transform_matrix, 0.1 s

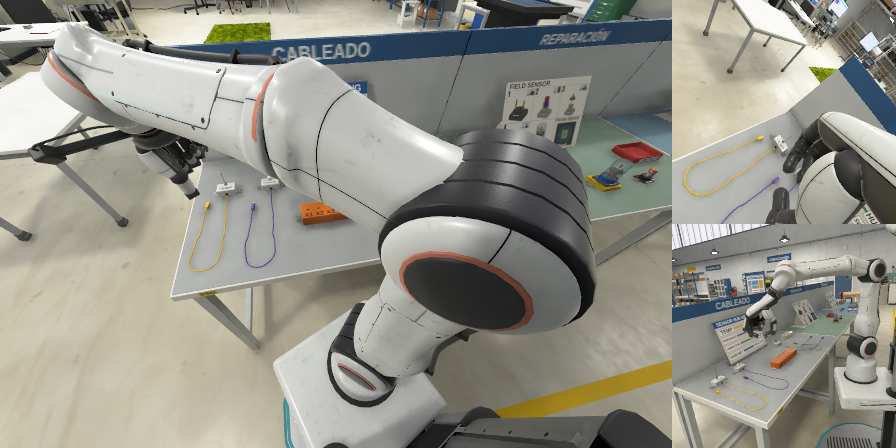R 533 163 291, -2 -12 -99, 100 3 -2, 11, tips 24 44 154, 25 90 156, 9 62 106, -14 57 94, -30 55 85. Base. Camera 5 115 658, 53 -35 -77, -55 -84 0
matrix: -0.028 0.999 -0.019 0.533 0.993 0.025 -0.115 0.163 -0.115 -0.022 -0.993 0.291; gripper: 0.011; thumb: 0.024 0.044 0.154; index: 0.025 0.090 0.156; middle: 0.009 0.062 0.106; ring: -0.014 0.057 0.094; little: -0.030 0.055 0.085
base: 0.000 0.000 0.000

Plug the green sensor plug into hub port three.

matrix: -0.016 1.000 0.003 0.552 0.990 0.016 -0.142 0.122 -0.142 0.001 -0.990 0.286; thumb: 0.025 0.043 0.154; little: -0.030 0.055 0.084
